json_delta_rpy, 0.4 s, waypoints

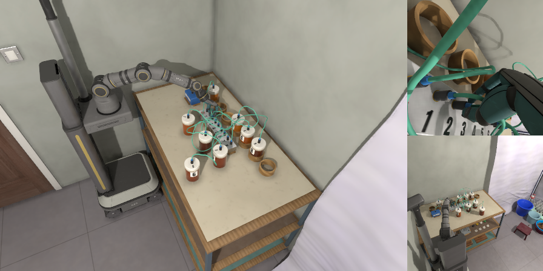R 642 -285 83, -15 -36 -92, 91 -42 1, 4, tips 12 27 105, 14 50 106, 5 38 58. Base. Camera 58 -1353 1187, 30 61 -73, 90 -43 0

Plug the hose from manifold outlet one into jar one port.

{"arm": {"position": {"x": 0.1, "y": 4.7, "z": 10.5}, "grip": 0.16, "thumb": {"thumb_x": 0.5, "thumb_y": -5.2, "thumb_z": 0.1}, "index": {"index_x": -0.9, "index_y": 7.5, "index_z": -0.3}, "middle": {"middle_x": 0.0, "middle_y": -1.9, "middle_z": 3.3}}}
